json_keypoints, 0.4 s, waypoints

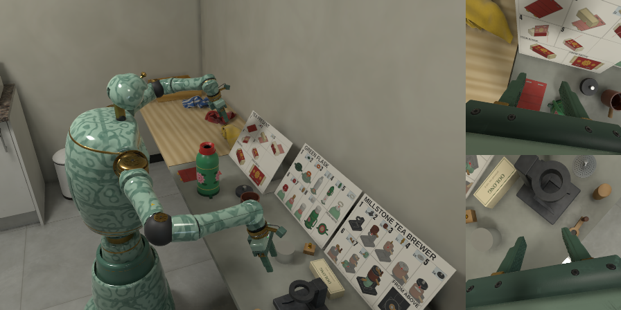R 448 -595 947, 29 -23 -93, -63 -78 0, 61. L 612 272 1073, 37 2 -93, 6 -100 0, 58. Base. Camera -28 -1382 1908, 33 79 -51, 92 -38 1
{"right": {"points": [412.7, -566.8, 1058.3, 473.4, -563.0, 947.2, 422.5, -626.5, 947.0]}, "left": {"points": [568.2, 269.5, 1184.4, 614.4, 233.3, 1072.8, 609.9, 311.1, 1072.9]}, "base": [0.0, 0.0, 0.000]}

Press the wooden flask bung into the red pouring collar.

{"right": {"points": [391.9, -653.6, 1033.5, 454.4, -660.7, 923.5, 394.6, -716.0, 923.3]}, "left": {"points": [567.5, 269.5, 1184.0, 613.7, 233.4, 1072.2, 609.1, 311.2, 1072.4]}, "base": [0.0, 0.0, -0.001]}
